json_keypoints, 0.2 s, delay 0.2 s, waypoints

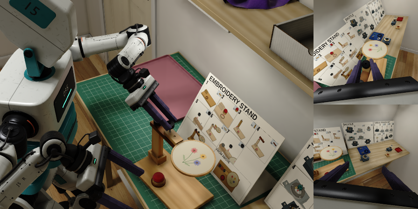R 461 -383 345, 76 7 -64, 9 -100 0, 128. L 509 -21 266, 69 -22 -68, -32 -95 -1, 31. Base. Camera 621 -1086 1275, -11 75 -65, 99 14 0
{"right": {"points": [369.9, -390.8, 421.9, 454.8, -309.1, 344.4, 467.7, -456.6, 344.6]}, "left": {"points": [425.7, 6.2, 347.9, 500.9, -44.7, 265.4, 517.2, 3.7, 266.2]}, "base": [0.0, 0.0, 0.000]}

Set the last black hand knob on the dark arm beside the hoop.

{"right": {"points": [370.0, -390.4, 421.5, 455.0, -308.8, 344.1, 467.9, -456.3, 344.2]}, "left": {"points": [427.6, 7.0, 333.7, 507.8, -29.7, 251.7, 514.2, -10.7, 251.9]}}
